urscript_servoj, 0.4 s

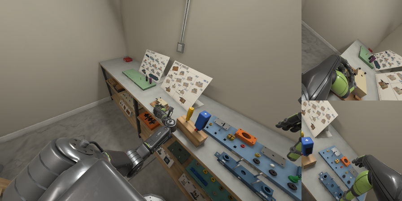R joints 92 52 -64 121 -110 98 -117, 457 -193 314, 0 0 -100, 100 0 0, 96, tips 15 -12 123, 21 106 124, 4 106 125, -13 107 122, -28 104 102. L joints 22 1 -12 72 -73 -68 165, 616 327 56, 92 31 -22, 32 -95 -1, 0, tips 18 -38 106, 20 -51 108, 7 -44 65, -10 -42 58, -21 -41 52. Torso joints 459. Base. Head 36 40. Camera 93 48 598, 62 45 -64, 58 -81 0
servoj([1.6000, 0.9009, -1.1133, 2.1058, -1.9134, 1.7150, -2.0482]) # right
rq_move(0) # right
set_thumb([0.015, -0.012, 0.123]) # right
set_index([0.021, 0.106, 0.124]) # right
set_middle([0.004, 0.106, 0.125]) # right
set_ring([-0.013, 0.107, 0.122]) # right
set_little([-0.028, 0.104, 0.102]) # right
servoj([0.3818, 0.0124, -0.2014, 1.2517, -1.2740, -1.1905, 2.8728]) # left
rq_move(255) # left
set_thumb([0.018, -0.038, 0.106]) # left
set_index([0.020, -0.051, 0.108]) # left
set_middle([0.007, -0.044, 0.065]) # left
set_ring([-0.010, -0.042, 0.058]) # left
set_little([-0.021, -0.041, 0.052]) # left
set_torso([0.459])
set_base([0.000, 0.000, 0.0000])
set_head([0.6200, 0.6966])

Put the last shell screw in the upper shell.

servoj([0.3672, 0.0113, -0.2043, 1.2594, -1.2793, -1.1926, 2.8806]) # left
rq_move(254) # left
set_thumb([0.018, -0.042, 0.104]) # left
set_index([0.020, -0.048, 0.106]) # left
set_middle([0.007, -0.044, 0.066]) # left
set_ring([-0.011, -0.042, 0.058]) # left
set_head([0.6224, 0.6966])
